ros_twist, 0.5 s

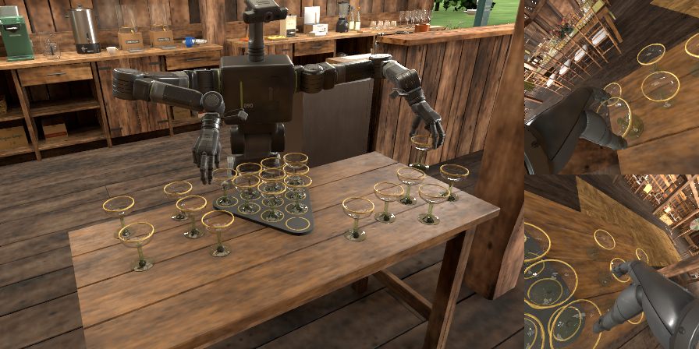R 467 -183 895, -1 -2 -100, 97 -26 0, 96, tips 16 -12 123, 24 106 124, 6 106 125, -10 40 66, -22 40 59. L 360 571 921, 0 0 -100, -85 -52 0, 81, tips 15 -1 126, 24 -98 126, 5 -97 126, -10 -41 57, -21 -40 52. Base. Camera 1598 -119 1423, -90 8 -43, 9 100 -2

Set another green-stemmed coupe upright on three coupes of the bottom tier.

right_twist: {linear: {x: 0.156, y: -0.095, z: -0.024}, angular: {x: 0.04, y: 0.00, z: 0.48}}
right_gripper: {position: 0.096}
right_thumb: {thumb_x: 0.000, thumb_y: 0.000, thumb_z: 0.000}
right_index: {index_x: 0.000, index_y: 0.000, index_z: 0.000}
right_middle: {middle_x: 0.000, middle_y: 0.000, middle_z: 0.000}
right_ring: {ring_x: 0.000, ring_y: 0.000, ring_z: 0.000}
right_little: {little_x: 0.002, little_y: -0.002, little_z: 0.001}
left_twist: {linear: {x: 0.071, y: -0.155, z: 0.103}, angular: {x: 0.01, y: 0.00, z: -0.55}}
left_gripper: {position: 0.066}
left_thumb: {thumb_x: 0.000, thumb_y: 0.000, thumb_z: 0.000}
left_index: {index_x: 0.000, index_y: 0.000, index_z: 0.000}
left_middle: {middle_x: 0.000, middle_y: 0.000, middle_z: 0.000}
left_ring: {ring_x: 0.000, ring_y: 0.000, ring_z: 0.000}
left_little: {little_x: 0.000, little_y: 0.000, little_z: 0.000}
cmd_vel: {linear: {x: 0.000, y: 0.000}, angular: {z: 0.000}}
